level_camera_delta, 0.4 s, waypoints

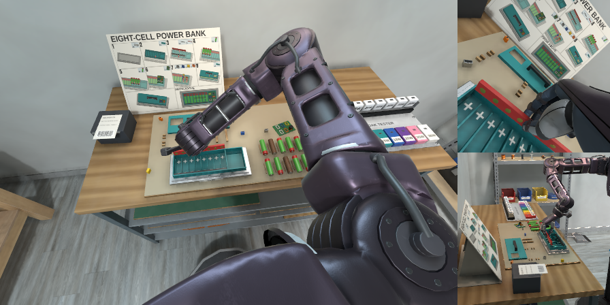R -102 531 367, 4 100 2, -12 -1 99, 2, tips 13 33 105, 20 47 106, 6 48 105, -8 35 47, -18 35 43. Base. Camera 616, 0 84 55, 100 0 0

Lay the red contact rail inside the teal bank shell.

R500513500503500501498t502516494i498492497m499493497r500501499l500500500 B500500500
